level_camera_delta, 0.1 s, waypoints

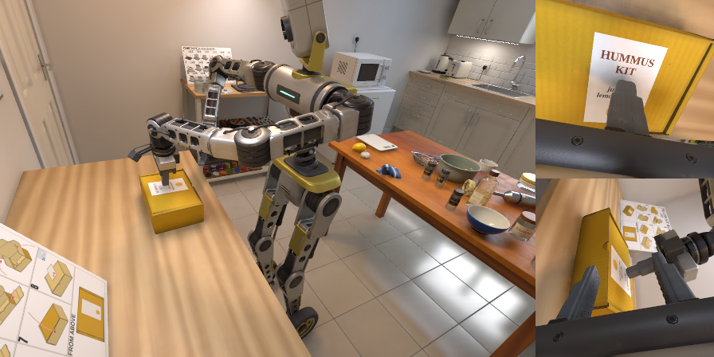R -201 494 920, 3 11 -99, -7 -99 -11, 60. L -286 521 772, -9 99 15, -48 -17 86, 0. Base. Camera 1466, 5 53 85, 100 -10 0

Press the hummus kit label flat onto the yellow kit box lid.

R500496514500492499500 L506508504500500500500
